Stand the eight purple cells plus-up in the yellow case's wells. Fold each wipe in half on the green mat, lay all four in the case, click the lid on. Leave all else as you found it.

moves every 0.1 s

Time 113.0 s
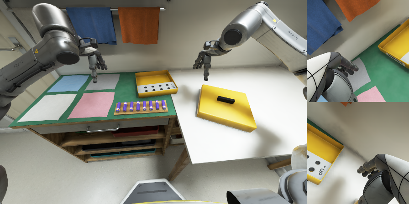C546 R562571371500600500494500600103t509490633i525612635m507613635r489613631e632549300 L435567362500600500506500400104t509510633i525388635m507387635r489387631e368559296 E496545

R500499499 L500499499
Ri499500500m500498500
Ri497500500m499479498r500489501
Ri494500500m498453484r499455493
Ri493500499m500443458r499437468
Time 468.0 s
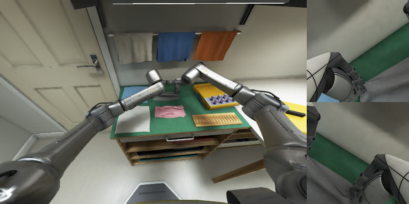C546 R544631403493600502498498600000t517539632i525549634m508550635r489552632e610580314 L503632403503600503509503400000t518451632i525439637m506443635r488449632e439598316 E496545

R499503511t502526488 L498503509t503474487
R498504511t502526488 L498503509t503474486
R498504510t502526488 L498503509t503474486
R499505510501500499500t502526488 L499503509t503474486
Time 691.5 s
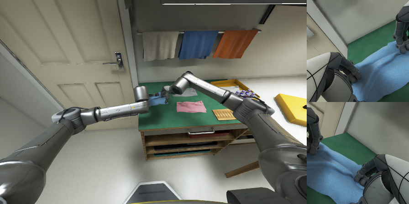C546 R521639390489599501475496597048t513519634i525583636m507584635r489584632e605587315 L485639380509599508527505404049t513482634i525417635m507417635r488416631e408597311 E496545

R499501501499500500500t499493500i500503500m500503500r500503500 Lt499507500i500496500m500496500r500496500
R499501501t499495500i500501500m500501500r500501500 L499501501500500500500t499505500i500498500m500499500r500498500
R499501502t499492500i500504500m500504500r500504500 L499501501t499508500i500496500m500496500r500496500
Rt499494500i500501500m500502500r500501500 L499501501t499506501i500499500m500499500r500499500
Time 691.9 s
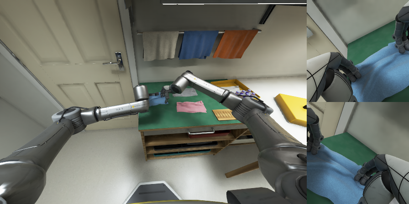C546 R521639391489599500475497597054t513515634i525586636m507586635r489587632e604587316 L485639381509599507528505404056t513486634i525413635m507413635r488412631e408597311 E496545

R499501501t499491500i500504500m500505500r500504500 L499501501500500500500t499508500i500496500m500496500r500496500
R499501501500500500500t499493500i500502500m500502500r500502500 L499501501t499506500i500499500m500499500r500499500
R499501502t498490500i500505500m500504500r500505500 L499501501t499509500i500496500m500496500r500496500
R499501502t499492500i500502500m500501500r500502500 L499501501500500500500t499507500i500498500m500498500r500498500
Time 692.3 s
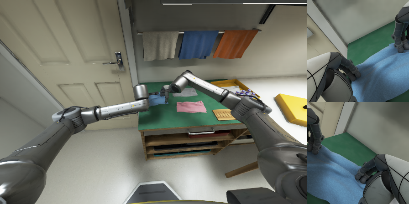C546 R520639392489599499476498597063t512511634i525590636m507590635r489591632e603587316 L484639382509599507528504404063t512490634i525410635m507410635r488409631e409597311 E496545

Rt498490499i500504500m500505500r500504500 L499501501t498510500i500495500m500495500r500495500
R500501501i500502500m500503500 L499501500
R499501501t498489499i500505500m500506500r500505500
R499500501t499491499i500505500m500507500r500505500 Lt499505499
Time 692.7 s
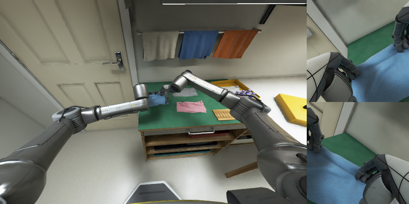C546 R520639393489599499475498597074t511503634i525594636m507593635r489595632e602587317 L484639383509599506528504404074t511496634i525405635m507405635r488405632e409597311 E496545

Rt499493499m500508500 Lt500497500i500504500m500502500r500503500
R500500500500500500500 Lt500485500i499509500m499505500r500506500
Rt500506501i500498500m500498500r500498500e496505500 L500501499500500500500t501474498i499514499m499508499r500506500
Rt501517502i500493500m500494500r500494500 Lt501478498r500505500
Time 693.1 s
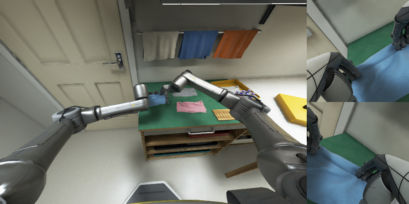C546 R520639394489599499475498597084t510498633i525597636m507598635r489598632e602587317 L484639383509599506528503404058t512487634i524415635m506410635r488410631e409597311 E496545

Rt501527501i499488500m500490500r500493500 Lt501486498i500507499m500507499r500506500
R499500499t501527499i499487500m500490500 Lt499497500i500505500m500508501r500509500
Rt501517499i500493500m500493500r500495500 Lt499501501i500503501r500510500
Rt500509498i500493499m500491500r500493500 Lt499502501m500505501r500509500
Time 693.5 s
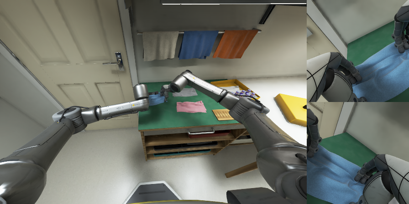C546 R520639394489599499475498597046t514523634i524584636m507587635r489590632e602588317 L484639383509599506528503404037t515474633i524423635m506419635r488420632e409597311 E496545

Rt499503499i500494499m500490500r500490500 Lt499501500i501502500m500504500r500508500
Rt499499500r500489500 Lm500504500r500506500
Ri501498500m500493500r500490500 Lt499501500
Rr500493500
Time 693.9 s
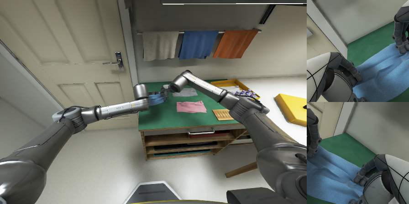C546 R520639394489599500475498597038t514524633i524578635m507580635r489577632e602588317 L484639383509599506528504404035t514475633i525425635m506422635r488428632e409597311 E496545

Rt499498500m499496500r500496500 Lr500501500
Rm499496500r500497500 Lm500502500
Ri500499500 Lt500502501
Rt500507499i499496500m500494499 Lr500499500
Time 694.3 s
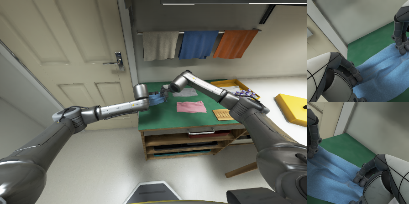C546 R520639394489599500475497597039t514523633i525577635m506579636r489572632e602588317 L484639383509599507528504404035t514475634i525425635m506423636r488429632e409597311 E496545

R500501499500500500500t501516497i499491498m500492498 L499500499t500501501i500499501r500495500
Rt502526493i499485496m500489497r500499500 L499501500t500498500i500500501r500496500
R499500500501500500500t502526491i499484495m500489497r500497500 L499501500501500500500t501489498i499506499m500504499r500501500
Rt501517494i499489497m500491498r500495500 L499501500t502478494i499512497m500507498r500505500
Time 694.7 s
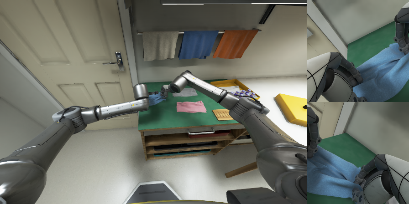C546 R520639394489599501475496597000t519548627i524562631m506566632r489570632e602588317 L484639383509599507528504404027t515470633i524428635m506426635r488427632e409597311 E496545

R499499500t498504500i500496500m500494500r500494500 L499502500501500501500t503469490i498516495m500509497
R500499500t498496503i500499502m500498502r500494500 L499500500t502476491i499514496m500508498r500504500
R500499500501500500500t497490504i500501502m500501502r500494500 L499499500501500500500t500487495m500507498r500504500
Rt497489504m500501502r500494499 Lt499491497i499509498r500504500
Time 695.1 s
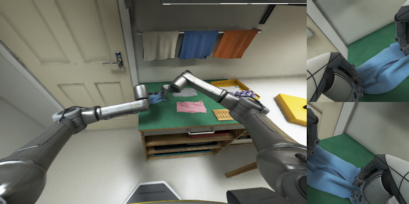C546 R520639394489599502475496597005t517542631i524562634m506563634r489563632e602588316 L484639384509599508528505404000t519450628i524437633m506436632r488433632e409597311 E496545

R499499500501500500500i501502501m500500501 L500500500501500500500t499492497m500504500r500504500
Rr500499500 L500500500t499493498r500504500
R499500500501500501500t499496502i501503501m500503501r500505500 L499500500501500500500t499492498i499510497r500504500
R499500500t499498501m500502501r500504500 L499500500t500491497m500502500
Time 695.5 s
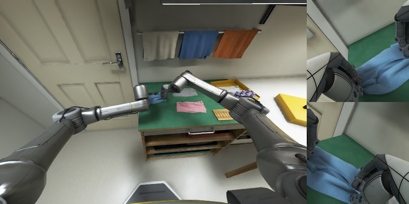C546 R519639395488599503475494597012t516536633i525565635m506564635r489564631e602588316 L484639384509599509528506404000t519450629i524437634m506439633r488438632e409597311 E496545

R499500500501500500500t500508498i499497499m500498499r500499500 L499500500501500501500t500490496i499512496m500503500r500503500
Rt502520493i498489496m500493497r500496500 Lt500486494i499515495m500505499
R499501501501500500500t503530487i498483494m500491496r500496500 L500500501501500500500t501485493i499516494m500505498
Rt502522490m500493497 Lt501483492i498517494m500506498r500502500
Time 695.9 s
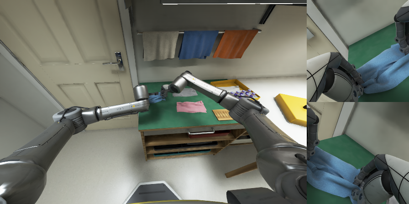C546 R519639395488599503475494597000t518547630i524561633m507559633r489560631e602589316 L484639385508599510528508404000t519449629i525438635m506440633r488440632e409597311 E496545

R499499500502500500500t501520491r500498500 L499500500501500500500t501482491i497517493m500506498
Rt501520491i498486495m499493498r500498500 Lt501482491i497517493m500506498r500502500
R499499500t501520490i497485494m499492498r500497500 L499500500t501481491i497518493m500507498
Rt502520490i497484494 Lt501481491
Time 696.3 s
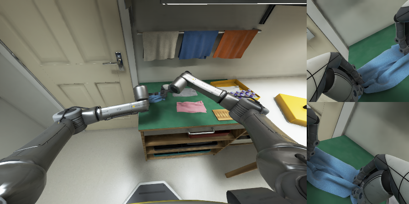C546 R519639396488599505475492597000t519548631i525561634m506558634r489558631e602589316 L484639385508599511528508404000t519449630i525438635m507441634r488442632e409597311 E496545

Rt502521490m500491497r500498500 L499500500t501480490m499507497r500501500
Rt502522489i497483493r500498500 Lt502479490i497519492m499508497r500502500
R500500499500500501500t502522489 Lt502479490
Rt502523489i496483493m499491496r500498500 Lt502479490
Rt502523489 Lt502479489i495519492m500508496r500501500
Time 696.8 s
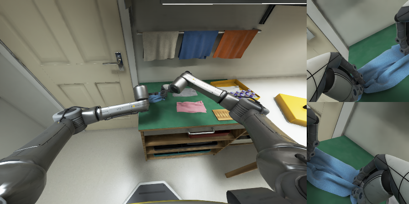C546 R519639396487599505475492597000t518548631i525560635m507557634r489555631e602589316 L484639385508599511528508404000t519449630i527438635m506442635r488444632e409597311 E496545

Rt502523489 Lt502479489i494520492
Rt502523489i498481492m499490496r500499500 Lt502479489r500501500
Rt502523489 Lt502479489m499509496
Rt502523488 Lt502478489
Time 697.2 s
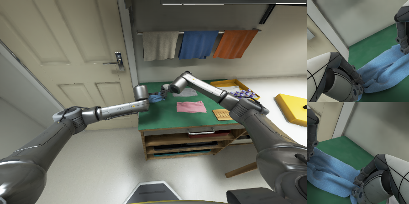C546 R519639396487599505475492597000t518549631i524561635m506557635r489554631e602589316 L484639385508599511528508404000t519449631i525438636m506442635r488445632e409597311 E496545

Rt502524488i497480491r500499500 Lt502478489i497521491
Rt502524488 Lt502478489r500501500
R500500499t502524488 L499500499t502478489m500509496
R501499499500499499500t502524488 L499499499500499500500t502477488
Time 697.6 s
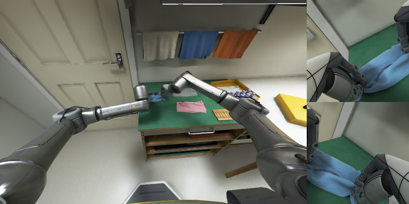C546 R519639396487599505475492596000t518548632i521562636m506557635r489553631e602589316 L484639385508599511528508404000t519448631i531441635m506442635r488446632e409597311 E496545

R500497499t502524487 L499498499t502477488i491517492r500501500
R500495499500499500500t502524487 L500496499500499500500t502477488m500510495
R499492499t502524487m500491495 L500494499t502477488i491518492
R499489499500499500500t501518492i502483493m500493496 L500491499500499500500t502478488
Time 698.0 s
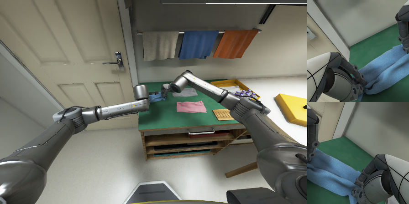C546 R519637396488599505474492596000t518548631i520562636m506556635r489553631e603588316 L484638385508599511529508405000t519448631i530441635m506442635r489447632e409597311 E496545

R500487498t500510497i503488496m500495498 L500489499t502477488
R500486497500501500500t500507497i502489496m500496498 L500488499t502477488
R501483494500502500500t500508497m500495498 L500485498500501500500t502477488r500501500e498491504
R502480491500503500500t500508497r500499500 L500481496500503500500t502477488e496489504
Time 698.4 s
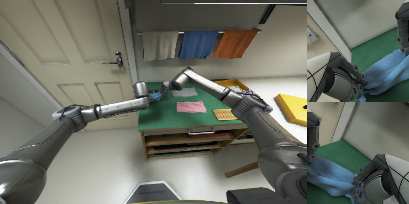C546 R519632395488599505475492596000t518548632i526560635m507556635r489553631e604585317 L484633385508599511529508405000t519448631i531442635m507442635r489447632e409595312 E496545

R503478488499504500500t500509497 L500478495500504500500t502477487e495488504
R504477487499505500500t500509497 L500477494499505500500t502477487
R504477488499505499500t500510496i497490496 L501476494499505500500t502477487
R504478487499505499500t501514495i497488496m499494497 L501477493499505500500t502477488
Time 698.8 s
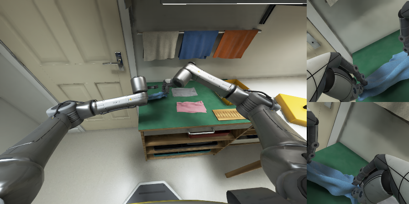C546 R521623390488599505481492598000t518548632i526560635m507556635r489552631e607581317 L484624383508599510523508403000t519448631i531442635m507442635r489448632e406590314 E496545

R503479486499505500500t501517493i497486495m499493497 L501478492499505500500t502477488
R502479485499504500500t502520491i497484494m499492496 L501478490499505500500t502477488
R502480484499504499500t502523488i496482492m500490495 L501478488499504500500t502477487
R502481483499503499500t503526486i496480491m500489494e502494501 L501479487499504500500t502477487m499511495e495489502
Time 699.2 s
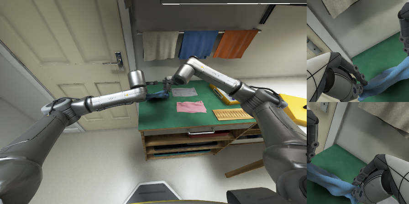C546 R523615384489599505487493599000t518548632i525560636m506556636r489552631e609576316 L485615379509599508516506402000t519447631i532442635m507442635r489448632e404586314 E496545

R502481483499503500500t503526486 L501480487500504500500t502477487e496488503
R502480483499503500500t502523489i498481492m499490495 L501480488500504500500t502477488e495489502
R502480483499504500500t503526487i496480491m499489495 L502479488499503500500t502478488
R502480483499504500500t503526486i495480491m499489494 L501479487499503499500t502477488
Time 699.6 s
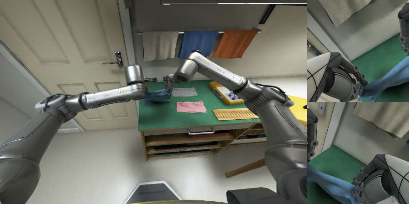C546 R524607378489599505492494600000t518549632i524560636m507556636r489552631e611573316 L485607374509599507511506401000t519447631i532442635m506443635r489448632e402581315 E496545

R502483485499503499500t503526486 L501482488499503500500t502477488
R501486487499502499500t503527486i502477490 L500485490499503500500t502477488
R500490491t503527486 L501490494t502477487i490518492
Rt502520491i501482493m499492496 L500495497t502477487r500501500
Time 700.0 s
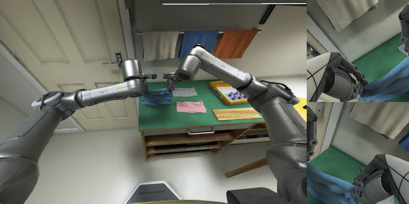C546 R525601373489599505496495600000t518549632i526560636m508556636r489552631e612570316 L486601371510599506507505400000t519447631i532442635m506443635r489448632e401579316 E496545

Rt501516493i496486494 Lt502477487
R500499499t500510496i496490496m499494497 Lt502477487
Rt500510496 Lt502477488
Rt500510496 Lt502478488
Rt500510496 Lt502478488i490519492
